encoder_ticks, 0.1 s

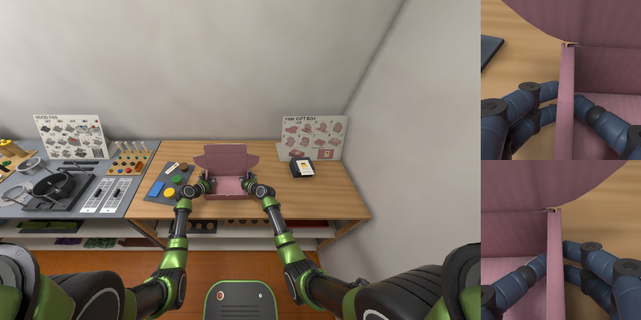R joints -14 7 84 44 -41 57, 685 -49 51, 85 -2 -53, 3 -100 9, 4, tips 0 -15 144, 12 7 146, -12 5 145. L joints 5 4 88 52 -54 46, 676 199 49, 83 7 -55, 3 -100 -8, 5, tips 0 16 144, 12 -7 146, -12 -6 146. Torso joints 654. Base. Head 0 48. Camera 113 1 838, 67 0 -74, 0 -100 0
1887,2133,2999,2544,1580,2698,4,0,-15,144,12,7,146,-12,5,145,2100,2092,3051,2642,1438,2566,5,0,16,144,12,-7,146,-12,-6,146,654,0,0,2048,2049,2594

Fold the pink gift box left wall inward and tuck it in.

1857,2134,2975,2539,1617,2706,0,0,-3,140,12,-4,141,-12,-3,141,2132,2092,3028,2670,1422,2519,0,0,8,142,12,0,143,-12,0,143,654,0,0,2048,2050,2594
